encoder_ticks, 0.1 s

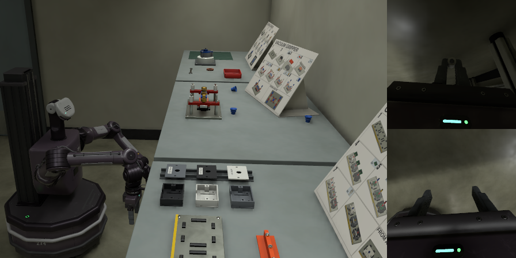R joints 146 45 -145 94 -79 35 129, 493 -349 394, 0 0 -100, -10 -100 0, 79. L joints 75 65 -118 86 -9 21 38, 529 277 76, 39 -59 -71, 92 28 28, 14. Torso joints 24. Base. Camera 781 -1840 1390, -2 93 -36, 100 3 2
3711,2556,398,3113,1153,2451,3520,79,2897,2786,703,3026,1948,2287,2482,14,24,0,0,2048

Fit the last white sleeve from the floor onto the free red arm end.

3711,2557,398,3113,1153,2451,3520,79,2938,2802,685,3057,1930,2281,2366,10,24,0,0,2048
